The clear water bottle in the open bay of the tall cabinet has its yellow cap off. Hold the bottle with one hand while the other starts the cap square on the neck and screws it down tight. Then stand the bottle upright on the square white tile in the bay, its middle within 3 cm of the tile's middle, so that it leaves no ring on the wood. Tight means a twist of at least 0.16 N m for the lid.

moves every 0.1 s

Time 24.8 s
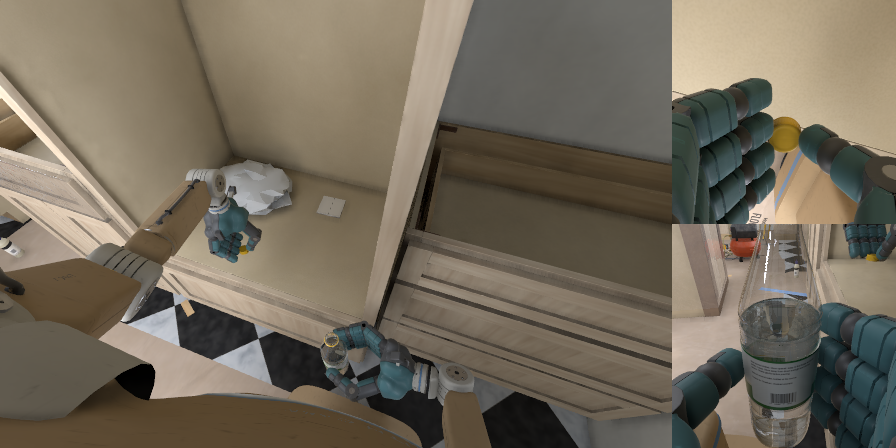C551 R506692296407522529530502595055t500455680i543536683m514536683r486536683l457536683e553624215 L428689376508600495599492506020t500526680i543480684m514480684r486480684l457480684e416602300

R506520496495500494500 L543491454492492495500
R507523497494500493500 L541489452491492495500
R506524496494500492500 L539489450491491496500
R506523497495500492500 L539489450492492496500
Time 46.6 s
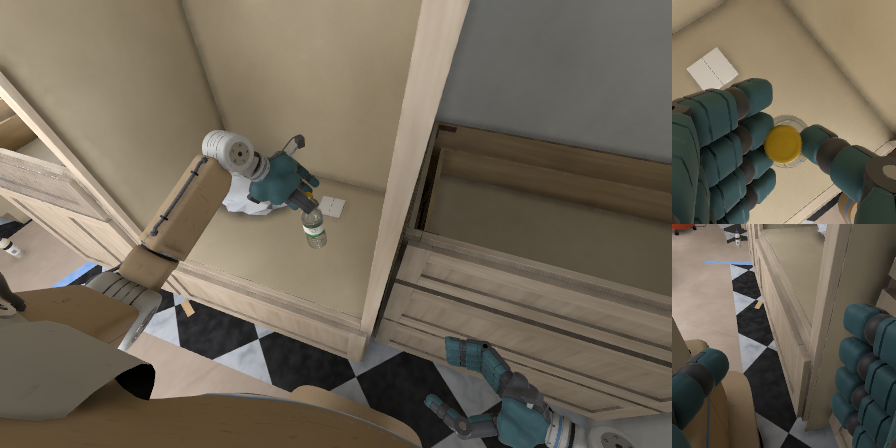C551 R564672281422534552555500583092t500439680i543557683m514557683r486557683l457557683e581617179 L482638387545582534561499421019t500526680i543481684m514481684r486481684l457481684e415608291

R508494497 L512488547502484501500
L512488547502485501500
R500499499 L512488547501485501500
L512488547501485501500
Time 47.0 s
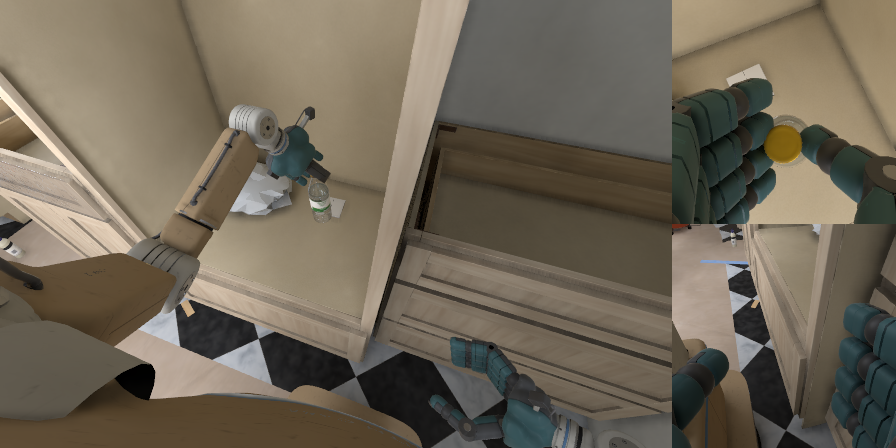C551 R566672280423534553557500583092t500439680i543557683m514557683r486557683l457557683e583616177 L486634408536583543577500436019t500526680i543481684m514481684r486481684l457481684e429604304

L512488546501485501500
L512488546501484501500
L512488546501484501500
L512488546501485501500
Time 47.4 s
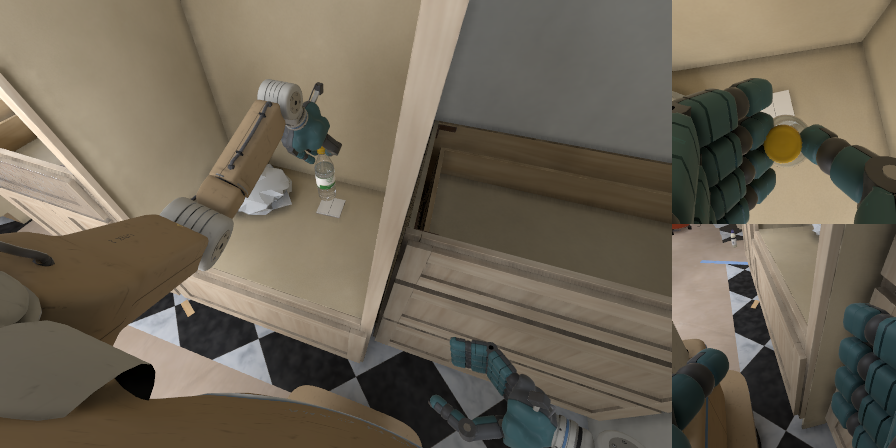C551 R565672280423534553556500583092t500439680i543557683m514557683r486557683l457557683e582616177 L491630429525583550590500456019t500526680i543481684m514481684r486481684l457481684e443594318

L512488545501486501500
L511489542501486501500
L510490534502488501500
L508491524502492501500
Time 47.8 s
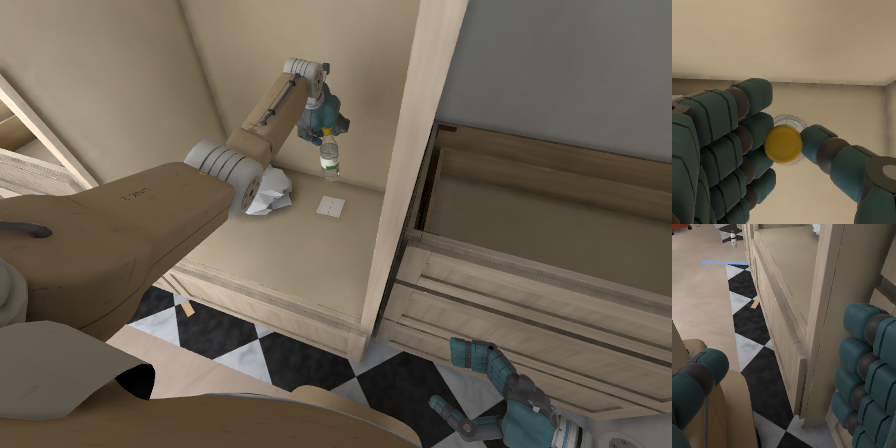C551 R565672280423534553556500583092t500439680i543557683m514557683r486557683l457557683e582615177 L494627447515583554597500474019t500526680i543481684m514481684r486481684l457481684e458576331

L504493511501496501500
hold
L500498496501500501500
hold
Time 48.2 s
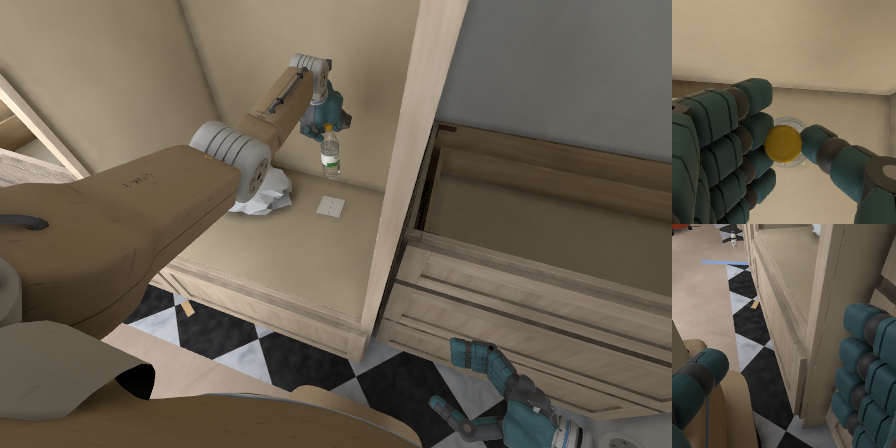C551 R565672280423534553556500583092t500439680i543557683m514557683r486557683l457557683e582615177 L495626450513583554597501476019t500526680i543481684m514481684r486481684l457481684e462569333

hold
hold
L499496496
R499499500 L498496494
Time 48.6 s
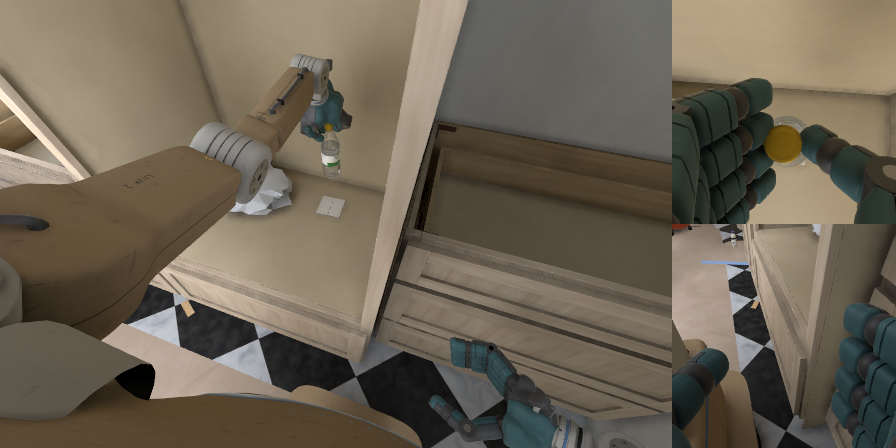C551 R565672280422534553556500583092t500439680i543557683m514557683r486557683l457557683e582615177 L495626449512583555597501476019t500526680i543481684m514481684r486481684l457481684e462570333

hold
hold
hold
hold
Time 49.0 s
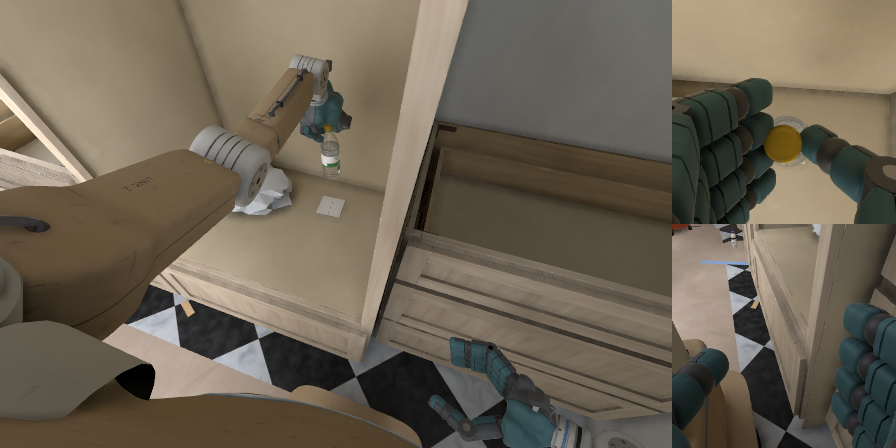C551 R565672280422534553556500583092t500439680i543557683m514557683r486557683l457557683e582616177 L495627449512583555597501476019t500526680i543481684m514481684r486481684l457481684e461571333

R500501499 L499498497
R500506499e501508504 L499504497e505500503
R499512499e502516503 L500511497e504509503
R499518499499500500500e501521503 L499518497e504516503
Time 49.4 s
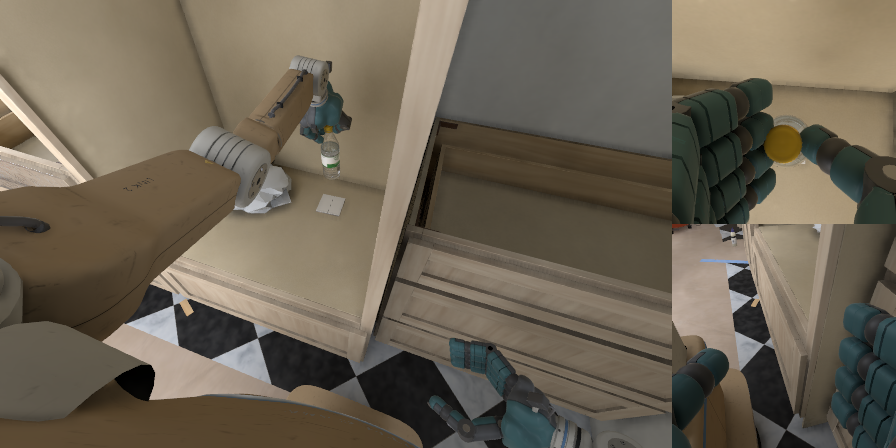C551 R565672280422534553556500583092t500439680i543557683m514557683r486557683l457557683e582614177 L495627449512583554597501476019t500526680i543481684m514481684r486481684l457481684e461570333

R500523499e501522505 L499521497e504517503
R500524499e501522507 L499522497e504516503
R499521499e501521505 L499519497e504516503
R499517499e501520503 L499515497e503516503
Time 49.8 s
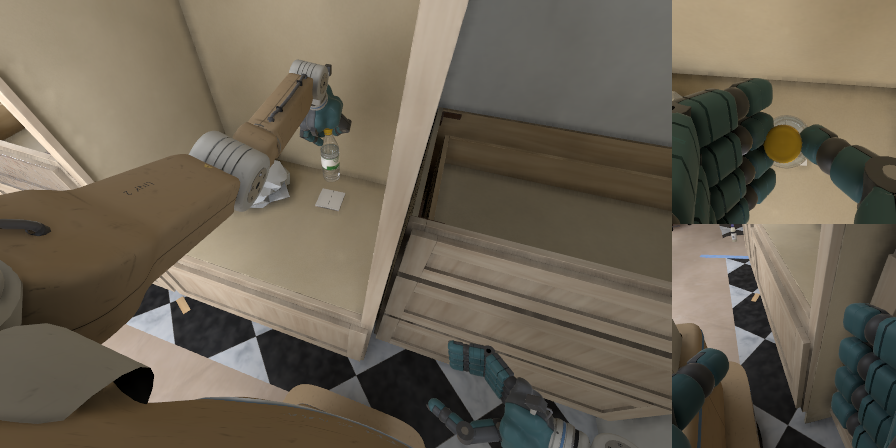C551 R564674279422534553556500583092t500439680i543557683m514557683r486557683l457557683e582615177 L495629448512583554597501476019t500526680i543481684m514481684r486481684l457481684e461571332

R500517499e502520503 L499515497e503515503
R500517499e502520503 L499515497e503515504
R500517499e502520504 L499516497e503516504
R500518499e502520504 L499516498e503516504
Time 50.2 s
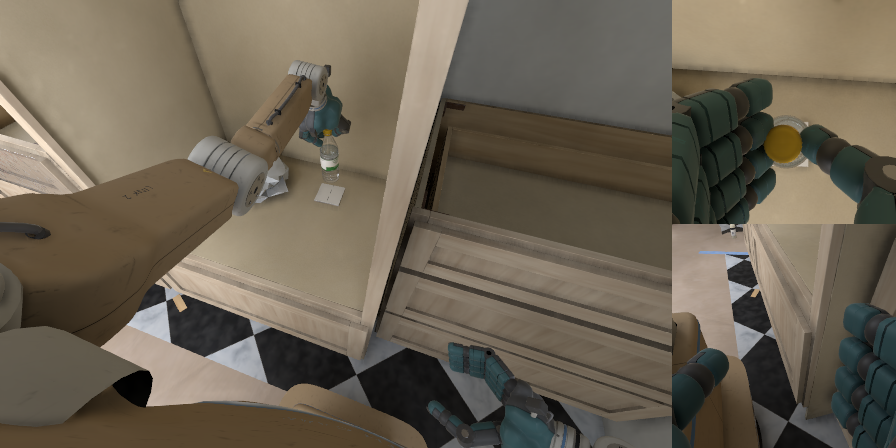C551 R564674278422535553556500583092t500439680i543557683m514557683r486557683l457557683e581614176 L494629447512583554597501476019t500526680i543481684m514481684r486481684l457481684e460573331

R500518500e502520504 L499516498500500500500e503516504
R500518500e502521504 L499516497e503518504
R499518499e502521503 L499515497e502519503
R499518499e502521503 L499516497e502519503
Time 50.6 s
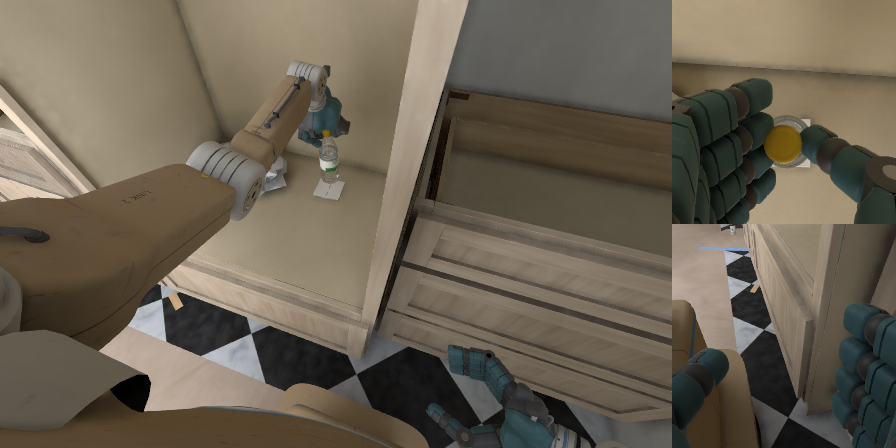C551 R564674276422535553556500583092t500439680i543557683m514557683r486557683l457557683e581614174 L494628445512583554597501476019t500526680i543481684m514481684r486481684l457481684e459574330

R500517500e502520503 L499515498e502519504
R500513500e503519501 L500511498e502519504
R500507500e503514501 L500504498e502512504
hold
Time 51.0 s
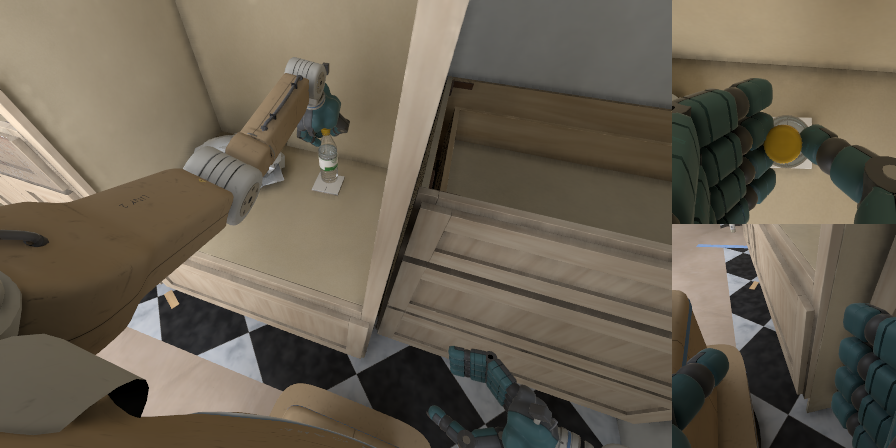C551 R563671275422535553556500583092t500439680i543557683m514557683r486557683l457557683e582614172 L493626444512583554597501476019t500526680i543481684m514481684r486481684l457481684e457577329

hold
L500496498
hold
hold
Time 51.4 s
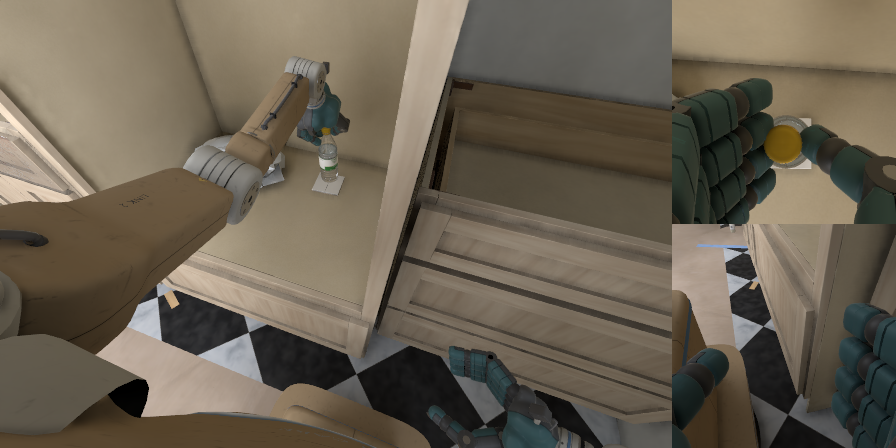C551 R563672275422535553556500583092t500439680i543557683m514557683r486557683l457557683e582614172 L493626444512583554597501476019t500526680i543481684m514481684r486481684l457481684e457577329

L499499498
L499500499
L500501499499500501500
L501502499
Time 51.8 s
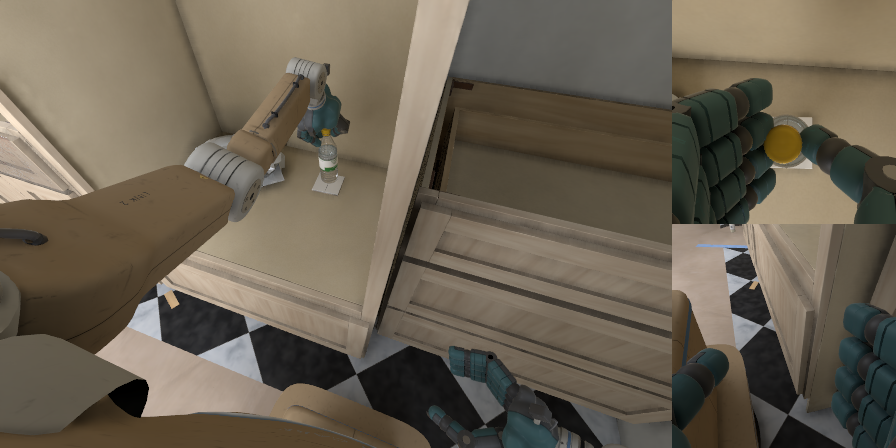C551 R563672275422535553556500583092t500439680i543557683m514557683r486557683l457557683e582614172 L494627444512584553597502476019t500526680i543481684m514481684r486481684l457481684e458576329

L501501499499500501500
L500502499499500501500
L500501499499500501500
L499503498
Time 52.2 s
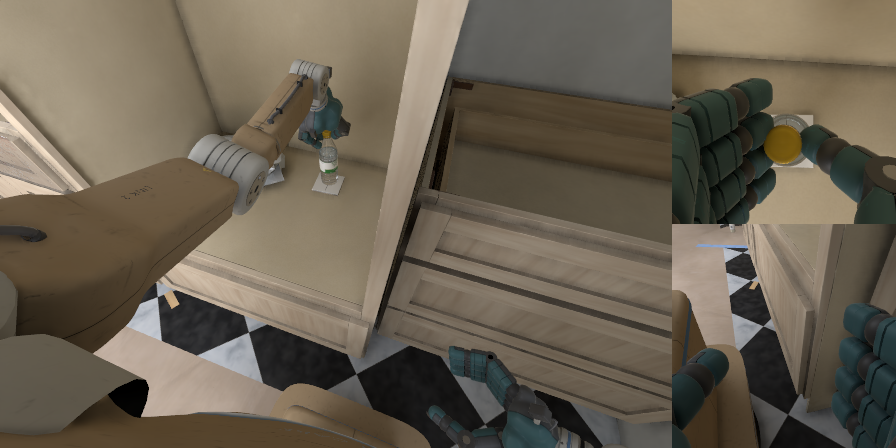C551 R563672275422535553556500583092t500439680i543557683m514557683r486557683l457557683e582614172 L494630445510585552597503476019t500526680i543481684m514481684r486481684l457481684e460573331

L499501498
L499501497
L499501497
L499501498
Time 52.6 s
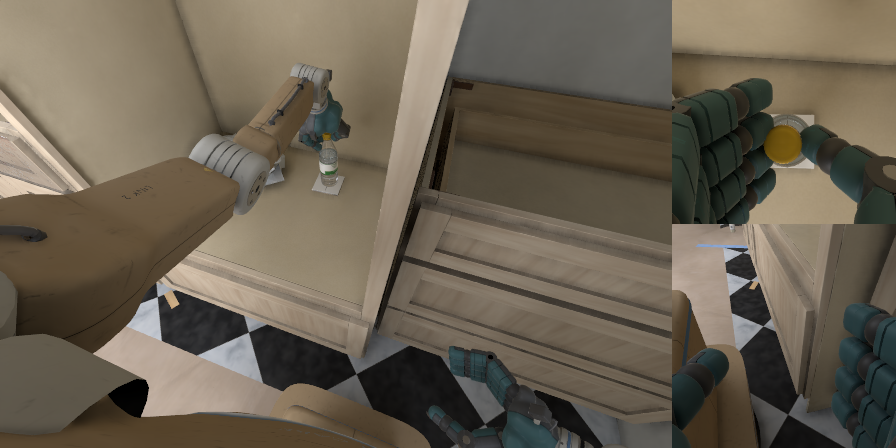C551 R563672275422535553556500583092t500439680i543557683m514557683r486557683l457557683e582614172 L494632445510585552597503476019t500526680i543481684m514481684r486481684l457481684e461573331

L499501498
L499501497
L499497497
hold
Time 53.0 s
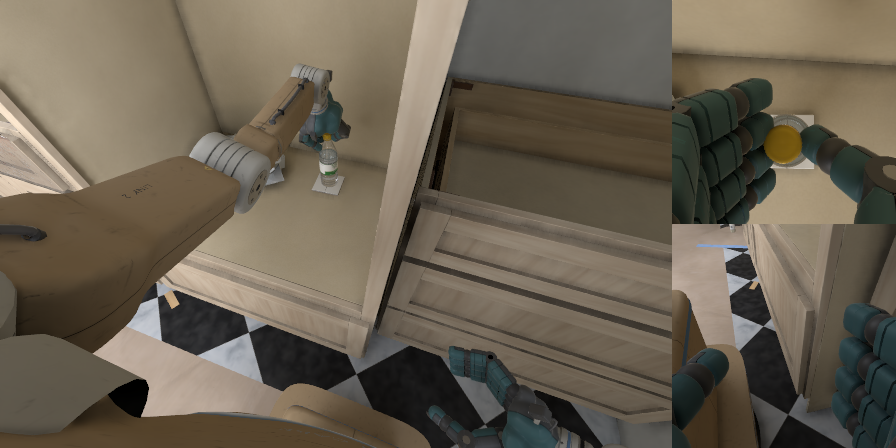C551 R563672275422535553556500583092t500439680i543557683m514557683r486557683l457557683e582614173 L494632445510585552597503476019t500526680i543481684m514481684r486481684l457481684e461572331

hold
hold
hold
hold
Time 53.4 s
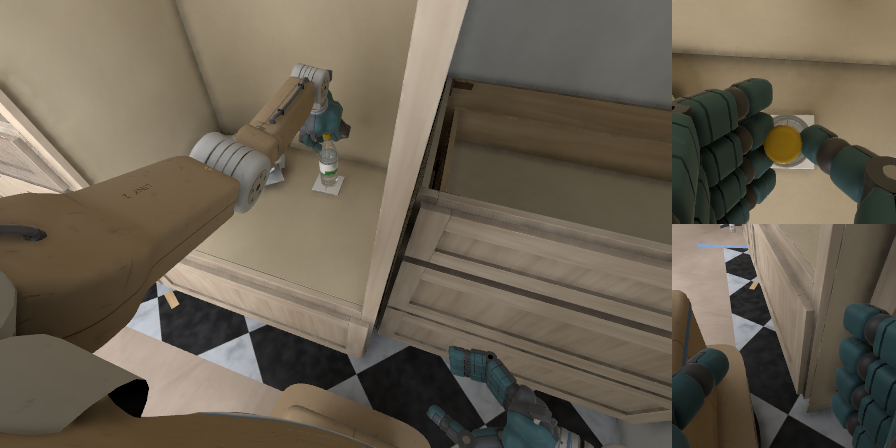C551 R563672275422535553556500583092t500439680i543557683m514557683r486557683l457557683e582614173 L494632445510585552597503476019t500526680i543481684m514481684r486481684l457481684e461572331

L498498497t500481493i500509497m500510497r500510497l500509497
Lt500493498i500503499m500503499r500503499l500503499
Lt500501500i500499500m500499500r500499500l500499500
Lt500501500i500499500m500499500r500499500l500499500
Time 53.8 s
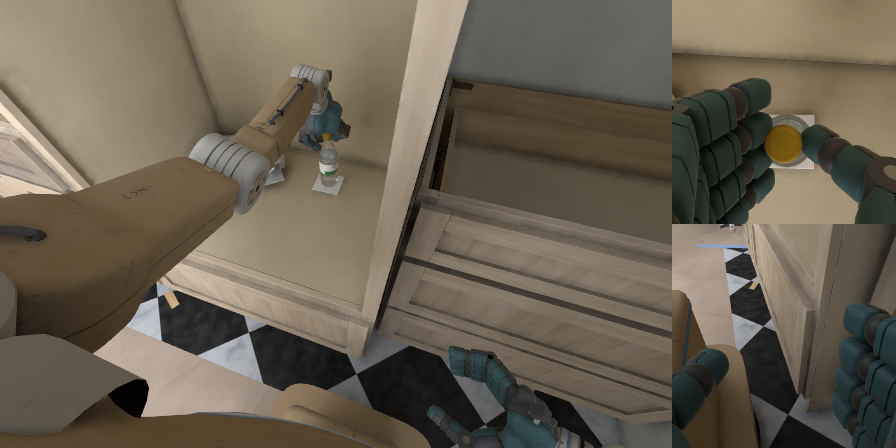C551 R563672275422535553556500583092t500439680i543557683m514557683r486557683l457557683e582614173 L494632445510585552597503476022t500528680i543479684m514479684r486479684l457479684e461573331

Lt500501500i500498500m500498500r500498500l500498500
Lt500502500i500498500m500498500r500498500l500498500
Lt500505500i500493500m500493500r500493500l500493500
Lt500513500i500488499m500488499r500487499l500488499
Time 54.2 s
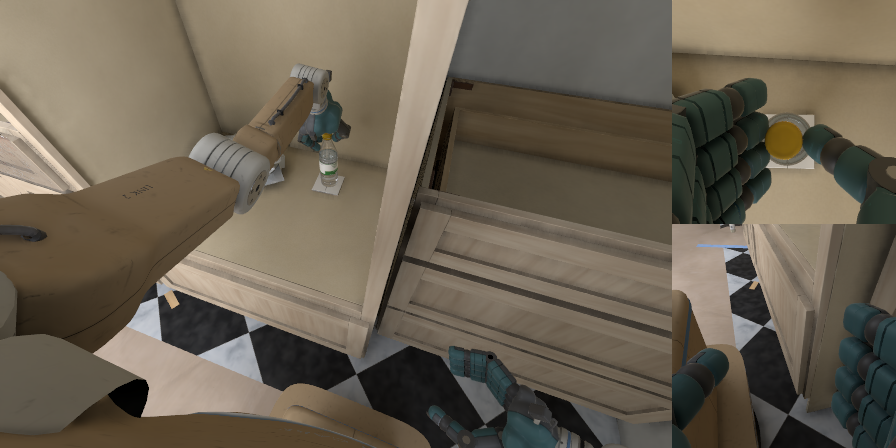C551 R563672275422535553556500583092t500439680i543557683m514557683r486557683l457557683e582614173 L494632445510585552597503476030t500531680i543475684m514475684r486475684l457475684e461573331

Li500489499m500488499l500489499
Lt500509500
Lt500503500i500497500m500497500r500497500l500497500
Lt500499500
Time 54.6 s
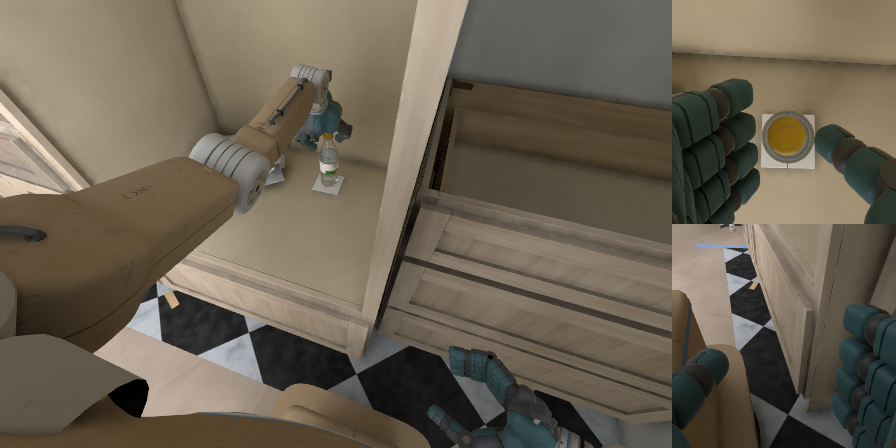C551 R563672276422535553556500583092t500439680i543557683m514557683r486557683l457557683e582614173 L494632445510585552597503476048t500540680i543466683m514466683r486466683l457466683e461573331

L500496497
L498487492
L496478485
L495474479
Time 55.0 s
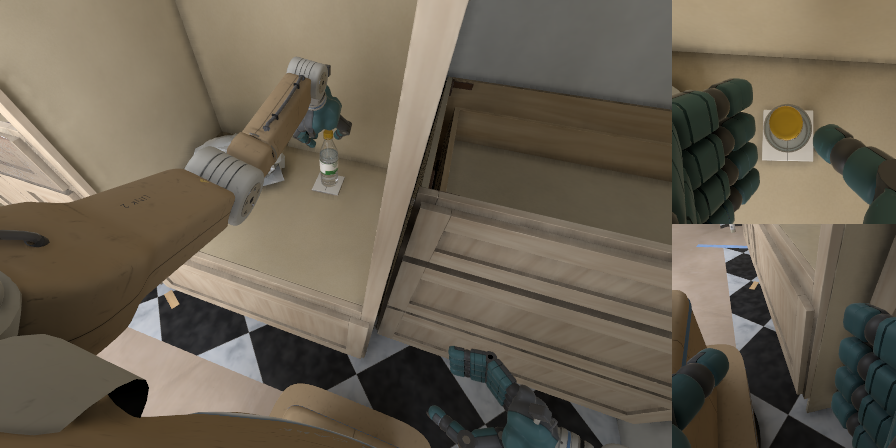C551 R563672275422535553556500583092t500439680i543557683m514557683r486557683l457557683e582614173 L493626441510585552597503476047t500539680i543465683m514465683r486465683l457465683e458577329

L495474476
L494475471499500500500
L493477466
L492479462
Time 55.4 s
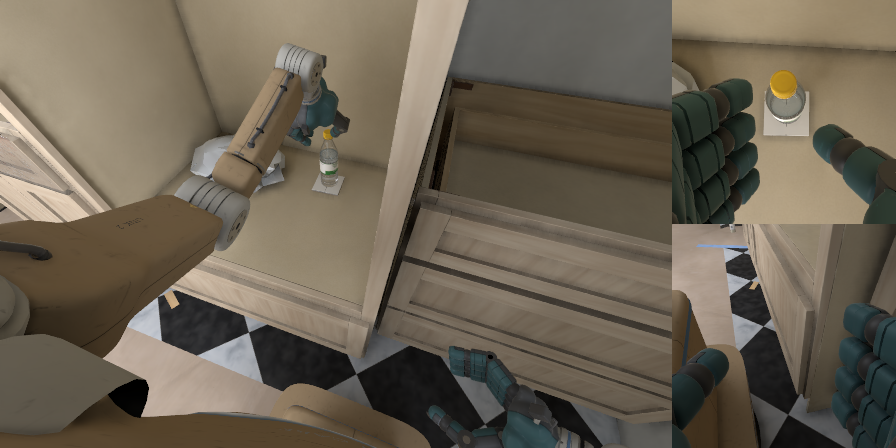C551 R563672276422535553556500583092t500439680i543557683m514557683r486557683l457557683e582614173 L491615428510585552597503476047t500538680i543465683m514465683r486465683l457465683e451587323

L491482460
L492486465
L494490474
L496494486
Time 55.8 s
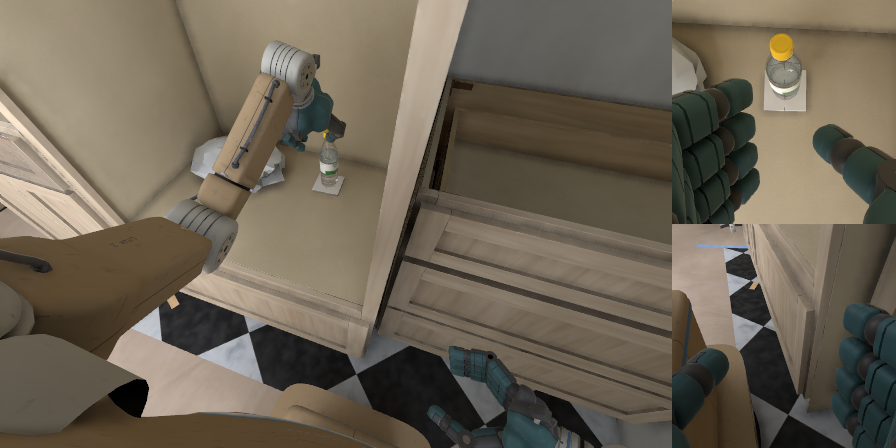C551 R563672276422535553556500583092t500439680i543557683m514557683r486557683l457557683e582614173 L488610415510585552597503476047t500538680i543465683m514465683r486465683l457465683e445594317

hold
hold
hold
hold
hold
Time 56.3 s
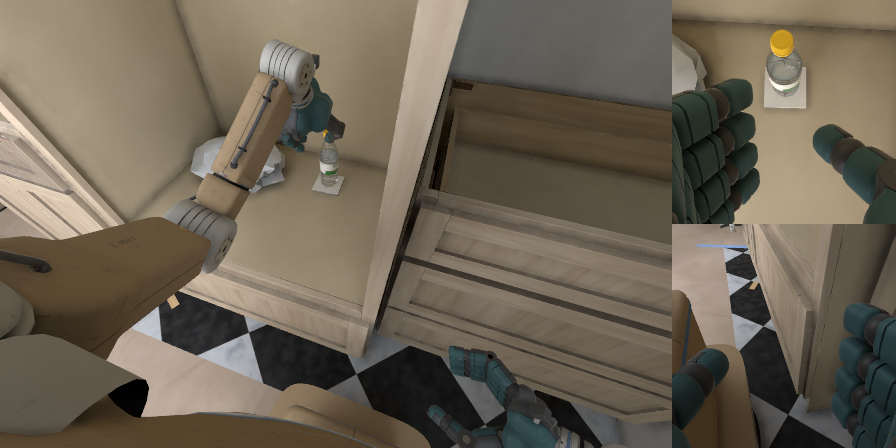C551 R563672276422535553556500583092t500439680i543557683m514557683r486557683l457557683e582614173 L488610415510585552597503476047t500538680i543465683m514465683r486465683l457465683e445594317

L500498500
L500499501
hold
hold
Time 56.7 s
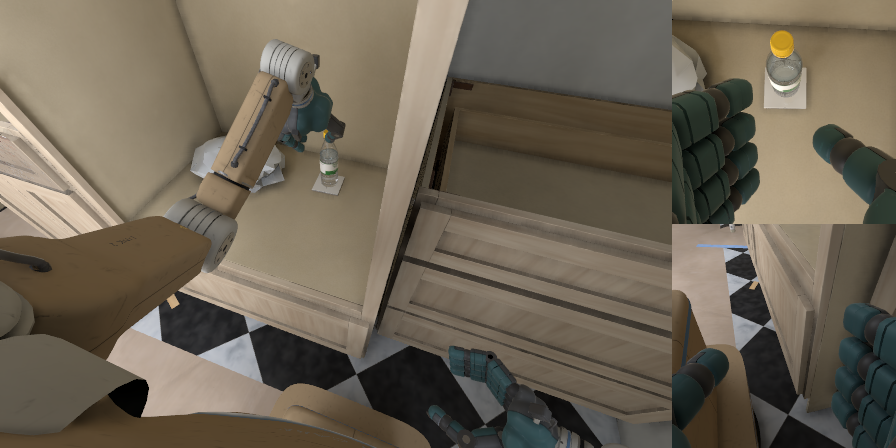C551 R563672276422535553556500583092t500439680i543557683m514557683r486557683l457557683e582614173 L488611415510585552597503476047t500538680i543465683m514465683r486465683l457465683e445594318

hold
hold
hold
hold
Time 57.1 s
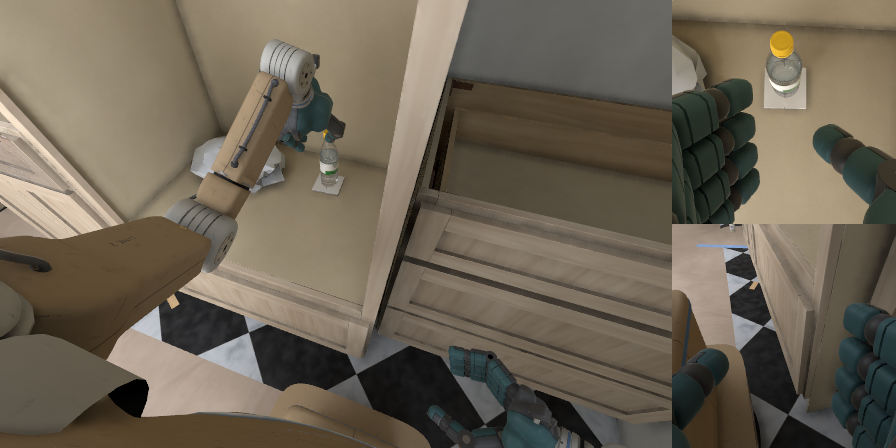C551 R563672276422535553556500583092t500439680i543557683m514557683r486557683l457557683e582614173 L488610415510585552597503476047t500538680i543465683m514465683r486465683l457465683e445594318

hold
hold
hold
hold
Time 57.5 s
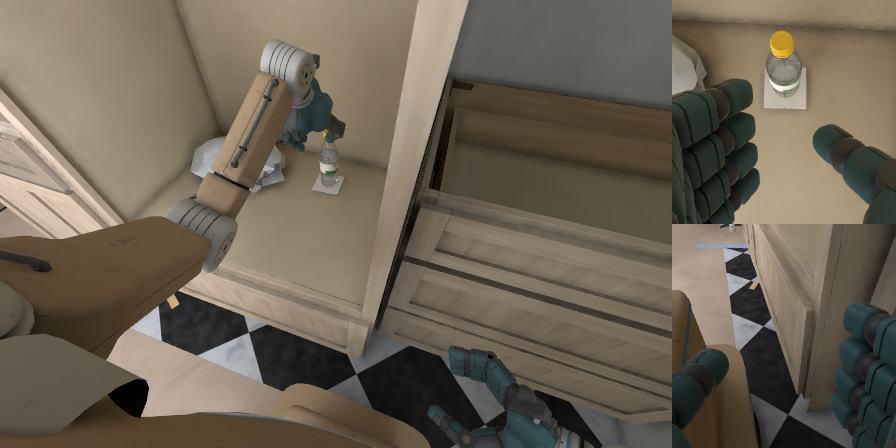C551 R563672276422535553556500583092t500439680i543557683m514557683r486557683l457557683e582614173 L488611415510585552597503476047t500538680i543465683m514465683r486465683l457465683e445594318

done
